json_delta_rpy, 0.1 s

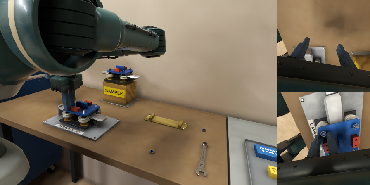R 268 10 82, 0 0 -100, 100 0 0, 18. L 387 200 152, 0 0 -100, 97 -26 0, 70. Base. Camera -208 -483 365, 87 38 -32, 41 -91 6

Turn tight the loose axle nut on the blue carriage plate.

{"right": {"position": {"x": 0.9, "y": 9.4, "z": -0.2}}}
